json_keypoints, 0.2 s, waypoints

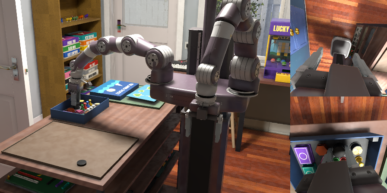R -56 -747 42, 2 -10 -100, -99 -15 0, 38. L 399 104 214, 0 0 -100, 0 -100 0, 94. Base. Camera 1451 322 738, -87 -36 -34, -39 92 2
{"right": {"points": [-57.6, -735.0, 161.7, -27.0, -742.6, 42.3, -84.2, -751.0, 42.2]}, "left": {"points": [399.6, 104.3, 333.6, 399.5, 47.4, 213.5, 399.5, 161.4, 213.6]}, "base": [0.0, 0.0, 0.000]}

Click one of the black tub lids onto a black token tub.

{"right": {"points": [-57.6, -734.9, 156.1, -31.9, -743.3, 36.7, -79.3, -750.3, 36.6]}, "left": {"points": [399.7, 104.5, 333.5, 399.5, 47.5, 213.5, 399.5, 161.5, 213.5]}}
